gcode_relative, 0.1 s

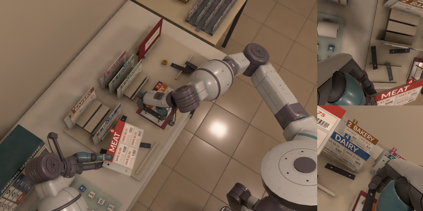R 706 10 94, -1 0 -100, 99 14 -1, 83, tips 21 7 153, 30 108 154, 5 112 154. L 681 307 214, -57 -79 -23, -23 -12 97, 0, tips 22 -48 153, 30 -68 154, 6 -68 154. Base. Camera 413 494 1386, 20 -37 -91, -76 -64 9

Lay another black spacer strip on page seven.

T1 G91 G1 X0.0 Y-0.5 Z-2.5 A0.0 B0.0 C-0.3 S68.8
